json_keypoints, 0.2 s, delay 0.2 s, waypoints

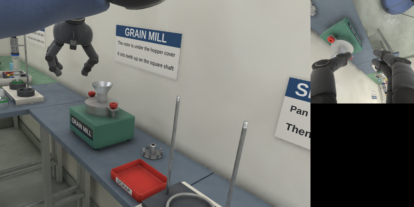R 616 -61 301, 13 43 -90, -90 43 7, 59, tips 0 -41 176, 15 40 178, -15 40 178. Base. Camera 280 -866 482, 63 71 -31, 76 -64 9
{"arm": {"points": [599.7, -112.0, 408.0, 650.9, -78.1, 297.6, 580.1, -43.9, 303.5], "thumb": [0.0, -41.5, 176.5], "index": [15.2, 39.9, 177.8], "middle": [-15.2, 39.9, 177.8]}, "base": [0.0, 0.0, 0.000]}

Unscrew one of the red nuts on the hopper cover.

{"arm": {"points": [640.0, -74.3, 406.7, 692.1, -57.3, 292.8, 620.4, -22.9, 292.9], "thumb": [0.0, -41.1, 176.8], "index": [15.2, 40.3, 177.8], "middle": [-15.2, 40.3, 177.8]}, "base": [0.1, 0.0, 0.001]}
